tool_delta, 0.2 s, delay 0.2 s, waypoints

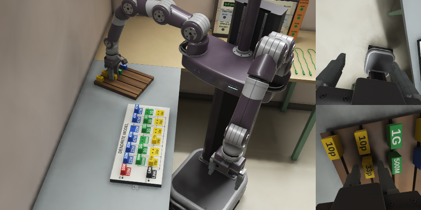R -195 1221 1576, 1 100 0, 46 0 89, 38. L 279 1021 749, 0 100 0, -80 0 60, 94. Base. Camera 1270, 3 67 74, 100 -4 0

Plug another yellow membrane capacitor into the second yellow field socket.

R500500504500500500462 L500499500500500500500 B500500500
